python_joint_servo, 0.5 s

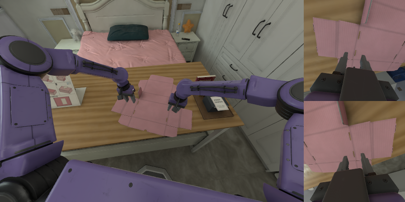R joints 112 19 50 93 -49 -59 79, 507 -49 100, 2 14 -99, -7 -99 -14, 40. L joints 127 27 21 95 -25 -50 31, 528 234 100, -1 -14 -99, -8 -99 14, 40. Torso joints 804. Base. Head 10 53. Camera 122 13 681, 59 11 -80, 18 -98 0
right.servo_j([1.946, 0.325, 0.868, 1.630, -0.849, -1.029, 1.379])
right.gripper.move(0.040)
left.servo_j([2.212, 0.470, 0.365, 1.654, -0.438, -0.874, 0.538])
left.gripper.move(0.040)
torso.move(0.804)
base.move(0.000, 0.000, 0.000)
head.move(0.183, 0.932)

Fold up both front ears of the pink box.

right.servo_j([2.055, 0.419, 0.683, 2.025, -1.146, -0.811, 1.596])
left.servo_j([2.346, 0.578, 0.114, 1.965, -0.672, -0.616, 0.503])
head.move(0.185, 0.932)
